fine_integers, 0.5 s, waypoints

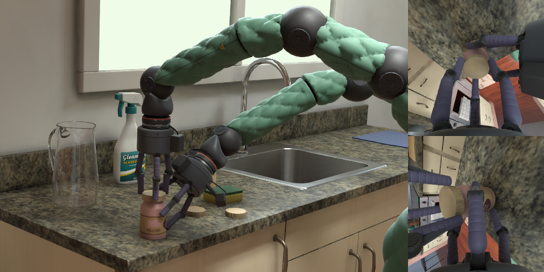R 573 438 50, 14 75 -65, 79 -47 -38, 68. L 576 455 107, 0 0 -100, -14 -99 0, 51. Camera -488 1496 511, 65 -74 -18, -74 -67 5
57308,43796,4979,-21381,-9896,-6292,6790,57607,45535,10737,31316,-2179,4,5109

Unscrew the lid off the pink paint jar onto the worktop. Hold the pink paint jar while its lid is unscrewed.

57333,43788,4975,-21397,-9881,-6277,5834,57799,45436,11541,31388,-446,8,4149
